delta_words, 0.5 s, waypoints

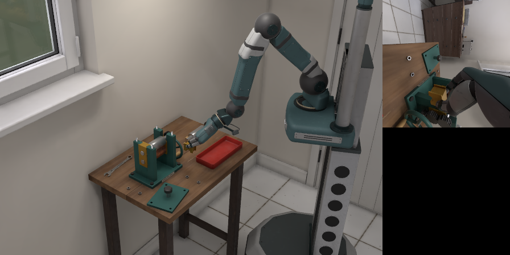R 3 1122 1717, -62 69 37, -52 0 -86, 11, tips 16 29 124, 15 65 125, 6 45 63. Base. Camera 1266, 0 52 85, 100 0 0

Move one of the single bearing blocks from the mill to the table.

R right 1 down 95 near 1 close 11t501529489i506471488m500500500 B500500500
